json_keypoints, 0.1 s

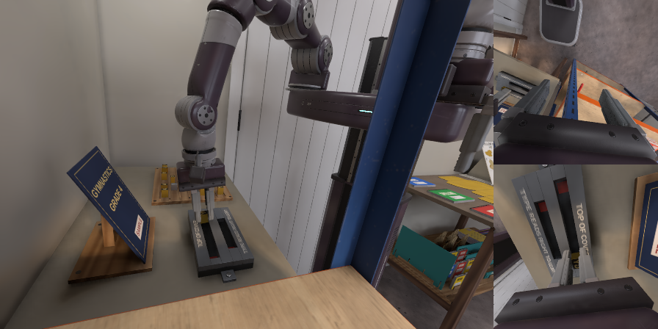R 458 -91 897, -11 3 -99, 95 -30 -11, 17. L 269 209 1111, 0 0 -100, 0 100 0, 94. Base. Camera 672 307 1166, -60 -74 -30, -79 60 11
{"right": {"points": [470.6, -94.3, 1016.7, 440.2, -85.1, 899.5, 475.2, -96.4, 895.4]}, "left": {"points": [268.3, 208.6, 1230.7, 268.6, 265.7, 1110.7, 268.6, 151.7, 1110.7]}, "base": [0.0, 0.0, 0.000]}

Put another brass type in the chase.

{"right": {"points": [463.2, -91.7, 1013.0, 442.8, -85.8, 893.9, 471.3, -95.0, 892.3]}, "left": {"points": [268.7, 208.2, 1230.9, 269.1, 265.5, 1111.0, 269.1, 151.5, 1110.7]}}
